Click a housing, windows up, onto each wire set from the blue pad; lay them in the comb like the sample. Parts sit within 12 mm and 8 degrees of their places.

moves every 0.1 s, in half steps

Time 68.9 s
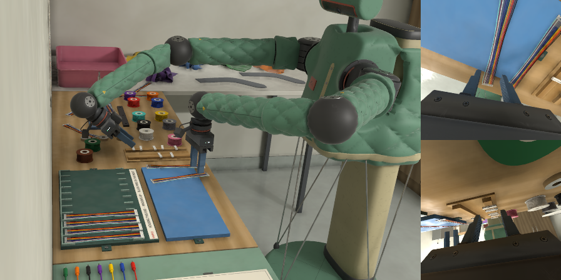C522 R447685683574564521473500596043e480617771 L505686640500600500455500589043e584600547

R509524505 L502522501
R507518504 L502518504
R505510503 L502510504500498500500
R503502502 Le489502507
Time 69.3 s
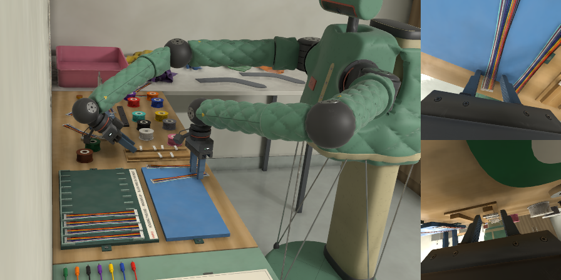C522 R448689683574564521473500596043e480619772 L505690640500600500455500589043e583602547

L502498501500500500500
hold
hold
R503496502500500500460 L502498501500500500460
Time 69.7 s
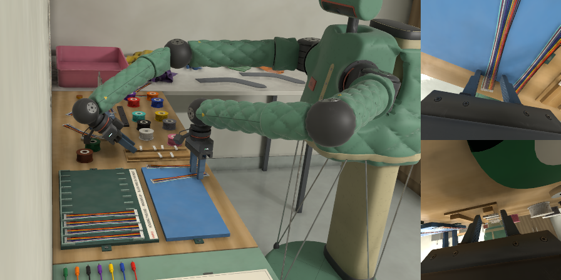C522 R448689683574564521473500596043e480619772 L505690640500600500455500589043e583601547

R503496502500500500460 L502498501500500500460
R501498503500500500460 L501498503500500500460
R501498503500500500460 L501498503500500500473
R501498503500500500490
R502498504500500500490
R503498502500500500490
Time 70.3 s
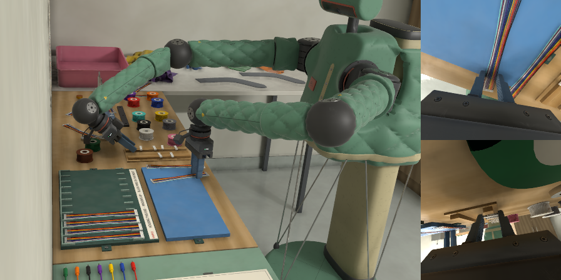C522 R448689683574564521473500596032e480619772 L505690640500600500455500589026e583601547

hold
hold
R501498503
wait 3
R506466501e501490484 L494470499
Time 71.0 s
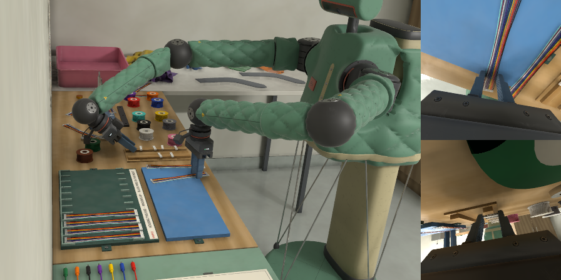C522 R448689683574564521473500596032e480620772 L505690640500600500455500589026e583601547

R512436500500500504500e499468497 L487440494
R532420494493500526500e498436534 L483412494e498490503
R556428490486500545500e499420563 L482402491e499466506
R572428483482500559500 L476402483501500498500e497458508
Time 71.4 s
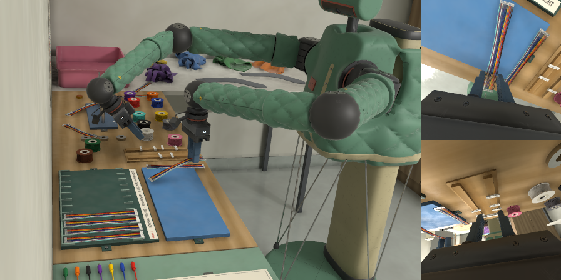C522 R456674681559579517473499596032e479605781 L501673638500600500455500589026e585596547

R578436480482500564500 L473412472501502494500e499464506
R579438476481500566500 L473436453507506485500e498490503
R577440475481500566500 L472458438510510476500
R573440470481500566500 L472474428515510469500
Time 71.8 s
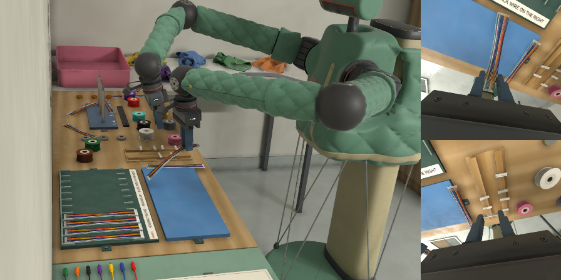C522 R472662676516599505473499596032e483584795 L495661627513599506459500591026e587591546

R570442459481500568500 L471478425513510468500
R564448438479500572500 L470478423511512467500
R558454418479500576500 L470478420511512467500e459506521
R546466399480500574500 L471478421510512469500
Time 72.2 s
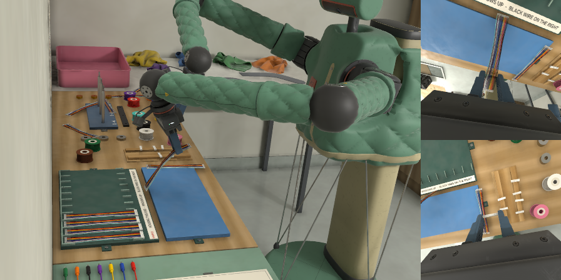C522 R484653662465593491473499596032e488565789 L488657610536592513466500594026e583593548

R537472387478498573500 L473480422510512469500
R534476377478498573500 L475480430508510472500
R534474377478500573500 L480484445505508477500e453498530
R535474383479500572500 L489488472501506487500e463488526
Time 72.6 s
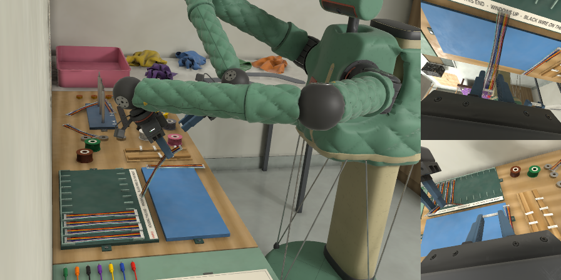C522 R491649637425563479473500596032e495554758 L483654597553583516473499596026e576593552

R537470387479500572500
R539470388481500573500 L502494504
R539470388481502573500
R533474393480500570500
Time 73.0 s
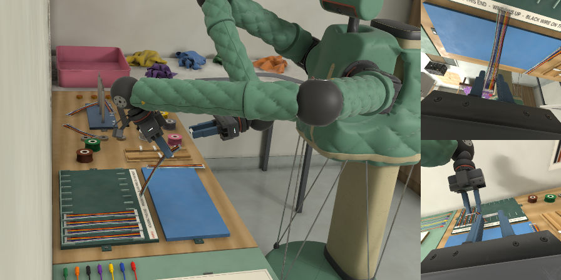C522 R499643614405516474473500596032e509554722 L483654596554583515474500596026e575591553

R521482409482500564500
R501496434487500544500
R482510461495502520500e505560454
R465518481e468570494
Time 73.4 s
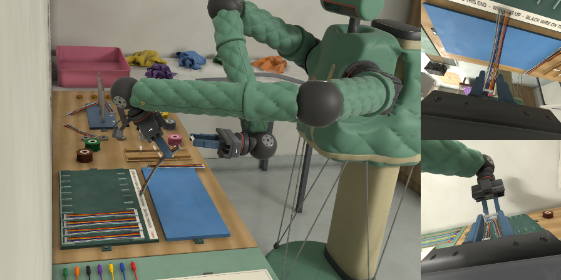C522 R498644601404489474474500596032e520560702 L483654596554583515474500596026e574591554

R463524491e465566504
R474516496e481540500
Re493522496
hold
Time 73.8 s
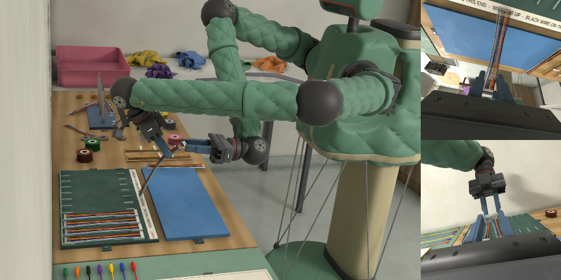C522 R494647599404489473473500596032e515567702 L483654596554583515473500596026e575591553

hold
hold
hold
hold
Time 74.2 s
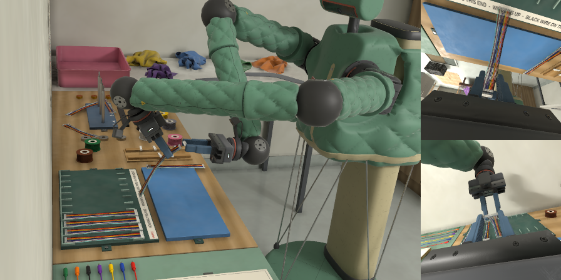C522 R493647599404489474473500596032e515567703 L483654597554583515473500596026e574591553

R500496504 L501498503
hold
hold
hold
R494500501
